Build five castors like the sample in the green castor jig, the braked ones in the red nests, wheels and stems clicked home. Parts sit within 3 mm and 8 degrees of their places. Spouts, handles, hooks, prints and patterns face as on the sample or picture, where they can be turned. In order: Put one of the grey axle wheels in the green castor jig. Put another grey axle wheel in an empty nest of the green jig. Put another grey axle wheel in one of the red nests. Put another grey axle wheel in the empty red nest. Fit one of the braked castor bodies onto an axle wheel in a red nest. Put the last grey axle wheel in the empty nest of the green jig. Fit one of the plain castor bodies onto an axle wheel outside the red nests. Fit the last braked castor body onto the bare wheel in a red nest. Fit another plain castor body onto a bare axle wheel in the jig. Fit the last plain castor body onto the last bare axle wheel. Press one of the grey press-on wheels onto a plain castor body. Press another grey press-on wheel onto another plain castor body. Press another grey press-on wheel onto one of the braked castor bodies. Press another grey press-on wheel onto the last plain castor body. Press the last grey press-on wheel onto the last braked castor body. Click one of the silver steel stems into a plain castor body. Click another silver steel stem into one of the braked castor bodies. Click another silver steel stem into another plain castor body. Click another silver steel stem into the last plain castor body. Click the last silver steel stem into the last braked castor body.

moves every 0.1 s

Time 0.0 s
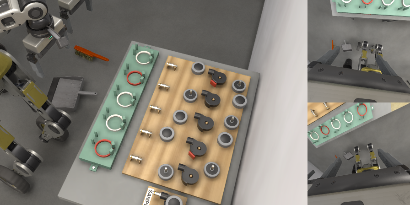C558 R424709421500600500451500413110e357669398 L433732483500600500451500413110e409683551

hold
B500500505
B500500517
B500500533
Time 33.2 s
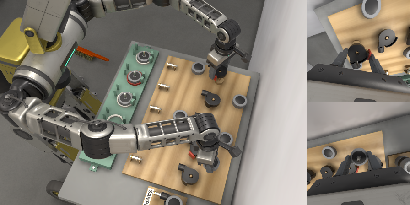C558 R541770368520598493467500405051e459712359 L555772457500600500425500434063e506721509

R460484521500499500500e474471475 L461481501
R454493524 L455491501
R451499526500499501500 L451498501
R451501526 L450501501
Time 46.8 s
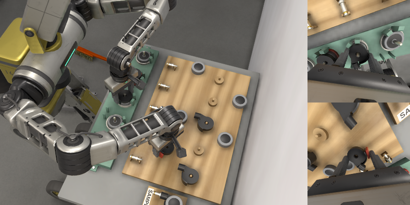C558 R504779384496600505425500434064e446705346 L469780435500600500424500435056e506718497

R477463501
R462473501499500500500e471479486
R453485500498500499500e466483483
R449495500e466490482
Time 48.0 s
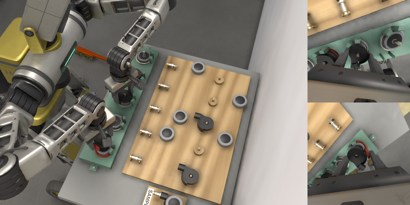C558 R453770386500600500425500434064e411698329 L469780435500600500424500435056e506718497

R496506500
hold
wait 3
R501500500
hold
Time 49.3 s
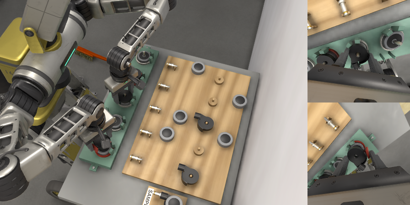C558 R452772385500600500423500436064e411698329 L469780435500600500424500435056e506718497

R500508499
R500512500
R500513500
R500511500
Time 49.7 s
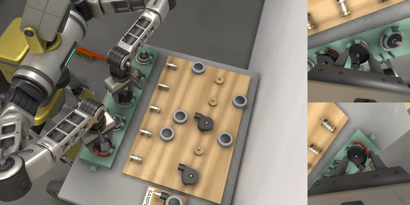C558 R452776385500600500421500439064e413700329 L469780435500600500424500435056e506718497

R500508500
R500506499
R500503499500500500500
hold
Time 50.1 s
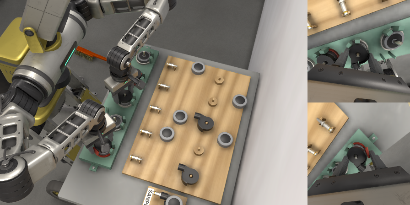C558 R452778386500600500421500439064e414701328 L469780435500600500424500435056e506718497

hold
R501502499500501496500
R501502499500501495500
hold
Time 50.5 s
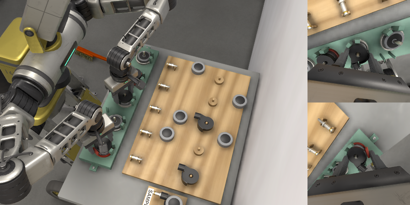C558 R452778386504600501420504440064e412701328 L469780435500600500424500435056e506718497

hold
R500500500500500500500
hold
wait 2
R500500500500500500510 L500500500500500500510
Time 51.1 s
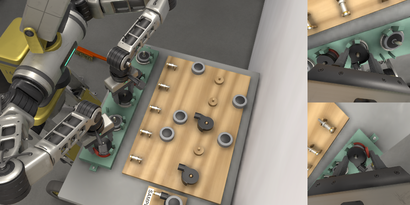C558 R452778386505600501420504440066e412702328 L469780435500600500424500435056e506718497

R500500500500500500508
hold
hold
hold
R501493499 L500492500
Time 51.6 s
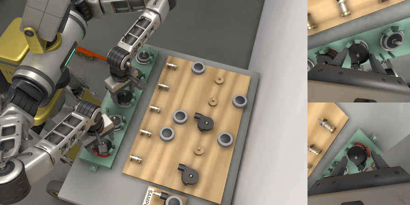C558 R452778386505600501420504440072e412702328 L469780435500600500424500435066e506718497

R502484499499500500500 L501483500
R512478495 L512476496
R527478490500500500496 L525475491500500500503
R540486486500499501500e513494506 L539483486
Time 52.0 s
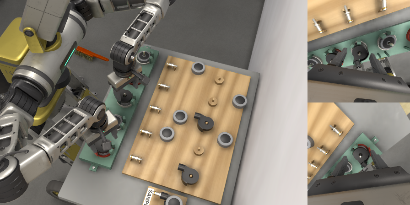C558 R458770383505600500420504440068e411699328 L474771433500600500424500435069e505714499

R548495484e523495509 L548493483
R552500482499498501500e527498510 L552499482
R553501482 L552501482
R553501482500499500500 L553501481
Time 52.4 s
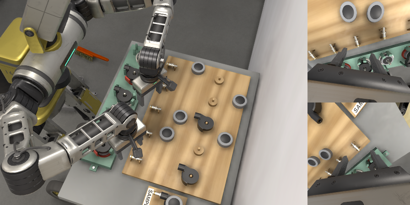C558 R480769376503600500421502438068e422699333 L496769425499600500424500435069e505716497

R553501481500499500500 L554501481
R553501481500498501500e532505516 L553501481e498502478
R553501482 L552500481e497501474
R552501482499498500500 L552500481e495502470
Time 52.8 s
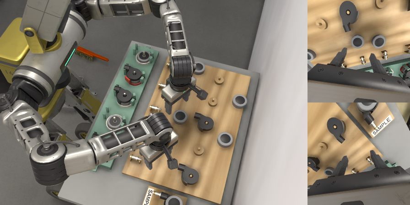C558 R502769368501600500423501437068e437701339 L519769417499600500424499435069e505717488

R550502483499498500500 L550502481
R544505485499498500500 L544505484
R536510487 L536509487
R524513491 L524512490
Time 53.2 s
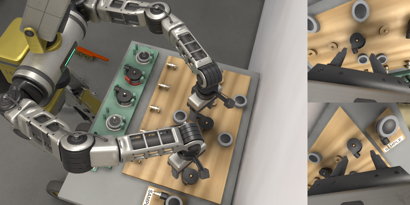C558 R521771361500600500424500435068e450708349 L538771410499600500424499435069e501721472

R512513496 L512513494
R505509499 L505509498
hold
R500500499
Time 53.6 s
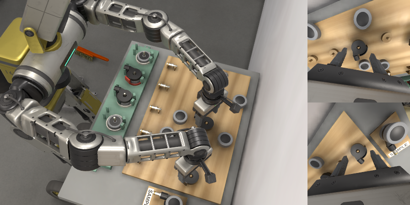C558 R525775360501600499424500435068e453711351 L541774409500600500424500435069e499723468

hold
hold
hold
R500506500 L500507499
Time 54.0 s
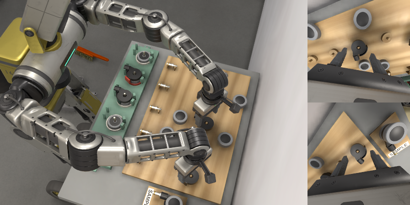C558 R525775360501600499424500435068e453711351 L541775409500600500424500435069e499723468

R500513500500500501500 L500514499
R500519499 L501519499501499500500
R500520500 L501519499
R500516500501500500500 L500516499500500500500
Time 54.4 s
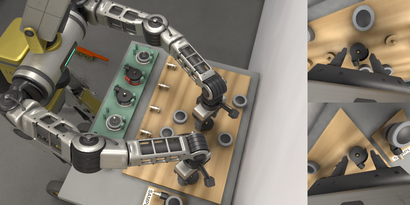C558 R525783360500600499424499435068e454715351 L541783408500600501425500434069e499727467

R500510500 L500511500
R500504500
hold
R500501500
